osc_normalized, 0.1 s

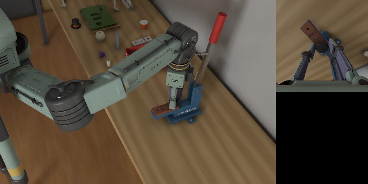R 600 -337 86, 0 0 -100, 81 59 0, 35. Base. Camera -2 -875 927, 45 54 -71, 78 -63 1

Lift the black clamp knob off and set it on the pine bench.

[0.001, 0.001, -0.003, 0.000, 0.000, -0.342, 0.41, 0.000, 0.000, 0.000]
